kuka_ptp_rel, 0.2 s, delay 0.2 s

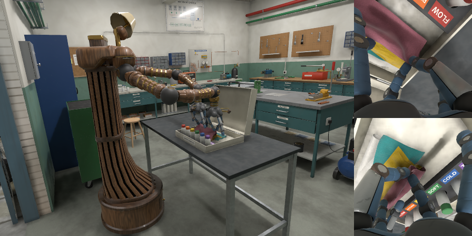R joints 58 73 -94 94 73 -88 -155, 698 -363 88, -1 0 -100, -98 -22 1, 0, tips 0 -23 177, 115 0 177, 0 -3 177, -116 0 177. L joints 3 83 -103 84 84 -76 91, 630 -166 89, 0 0 -100, -99 -15 0, 0, tips 0 0 177, 126 0 173, 0 -18 176, -116 0 177. Torso joints 363. Base. Camera 203 -1811 590, 14 96 -26, 99 -16 -5

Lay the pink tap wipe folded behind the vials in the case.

R: PTP_REL {A1 -1.74, A2 -0.39, A3 0.23, A4 -2.68, A5 -0.23, A6 0.62, A7 -0.86}
L: PTP_REL {A1 -0.02, A2 -0.69, A3 0.05, A4 -2.07, A5 -0.18, A6 0.28, A7 -1.94}
